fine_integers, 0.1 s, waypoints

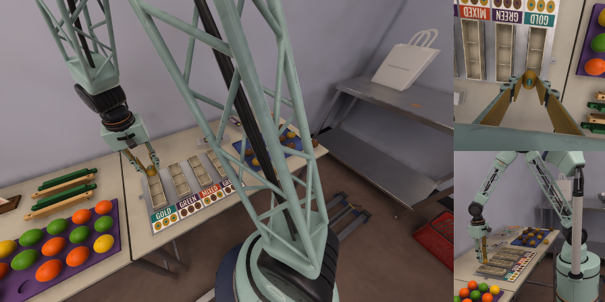R 581 261 960, 0 -2 -100, 4 100 -2, 41. Base. Head -30 46. Camera 50 170 1493, 60 -35 -72, -50 -87 0
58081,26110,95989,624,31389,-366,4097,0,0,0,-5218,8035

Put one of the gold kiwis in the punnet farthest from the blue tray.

58164,26906,95105,317,31348,42,3784,-2,-5,0,-5161,8049
